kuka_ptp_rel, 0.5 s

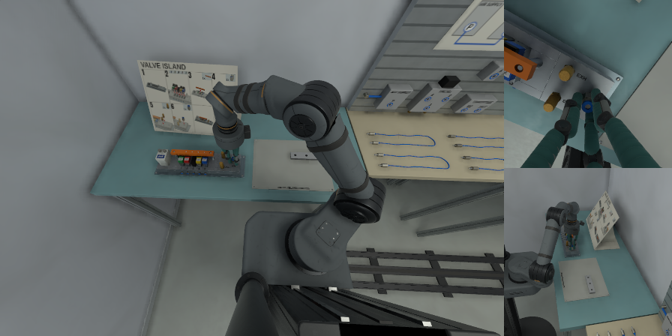R joints 45 -106 38 77 -21 76 147, 379 264 48, 0 0 -100, 95 -31 0, 18. Torso joints 683. Base. Camera 6 172 646, 49 2 -87, 4 -100 0

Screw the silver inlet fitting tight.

PTP_REL {A1 -0.37, A2 0.46, A3 -0.29, A4 0.45, A5 0.10, A6 -0.24, A7 0.86}
GRIP(28.0)
